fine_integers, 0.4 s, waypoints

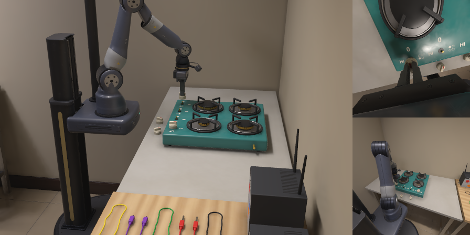R 385 156 963, -1 0 -100, -1 -100 0, 10. Base. Camera 634 -1807 1650, -13 91 -38, 99 14 0
38467,15565,96332,31394,-98,-104,994,0,0,0

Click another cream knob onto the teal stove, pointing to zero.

38418,15549,93775,31397,-103,-50,1,1,8,-1
